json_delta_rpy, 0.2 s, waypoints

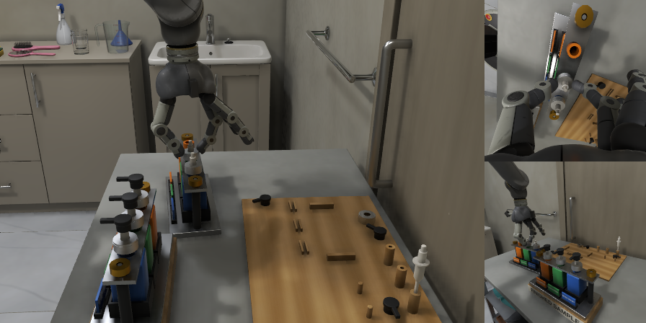R 438 354 140, 3 2 -100, 82 57 3, 25, tips 0 -26 175, 30 114 165, 0 22 177, -30 114 165. Camera 748 -539 537, -20 89 -42, 98 22 0

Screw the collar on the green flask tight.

{"arm": {"position": {"x": 0.3, "y": -0.4, "z": -1.0}, "rotation": {"roll": 0.0, "pitch": 0.0, "yaw": -27.5}, "grip": 0.07, "thumb": {"thumb_x": 0.0, "thumb_y": 3.5, "thumb_z": -0.9}, "index": {"index_x": 0.0, "index_y": 0.5, "index_z": -0.5}, "middle": {"middle_x": 0.0, "middle_y": -5.5, "middle_z": -1.6}, "ring": {"ring_x": 0.0, "ring_y": 0.2, "ring_z": -0.2}}}
